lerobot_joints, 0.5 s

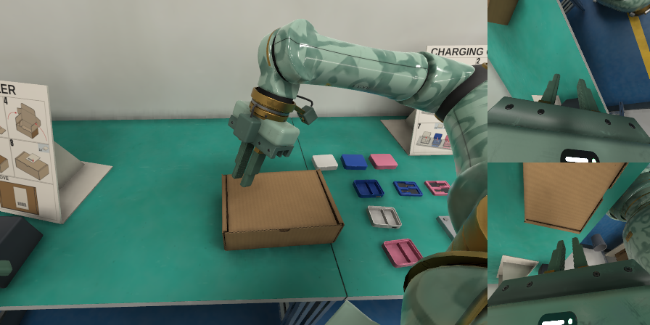R joints 93 71 -69 127 137 -97 -4, 416 -222 162, -1 41 -91, -100 -1 1, 15. L joints 92 56 -74 117 121 -85 93, 492 158 133, 9 -46 -88, -15 87 -47, 34. Torso joints 212. Base. Camera 189 -50 469, 57 -44 -69, -61 -79 0
{"right_j1.pos": 93.2, "right_j2.pos": 70.6, "right_j3.pos": -68.8, "right_j4.pos": 127.2, "right_j5.pos": 137.1, "right_j6.pos": -96.8, "right_j7.pos": -4.4, "right_grip.pos": 14, "left_j1.pos": 92.4, "left_j2.pos": 56.2, "left_j3.pos": -74.2, "left_j4.pos": 116.6, "left_j5.pos": 120.9, "left_j6.pos": -84.9, "left_j7.pos": 92.8, "left_grip.pos": 31, "t1.pos": 211.9, "forward.pos": 0.0, "left.pos": 0.0, "turn_left.pos": 0.0}

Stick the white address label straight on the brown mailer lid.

{"right_j1.pos": 93.3, "right_j2.pos": 70.6, "right_j3.pos": -68.8, "right_j4.pos": 127.2, "right_j5.pos": 137.1, "right_j6.pos": -96.9, "right_j7.pos": -4.3, "right_grip.pos": 14, "left_j1.pos": 74.7, "left_j2.pos": 67.2, "left_j3.pos": -60.7, "left_j4.pos": 91.8, "left_j5.pos": 147.7, "left_j6.pos": -76.0, "left_j7.pos": 44.9, "left_grip.pos": 31, "t1.pos": 211.9, "forward.pos": -0.1, "left.pos": 0.0, "turn_left.pos": 0.0}
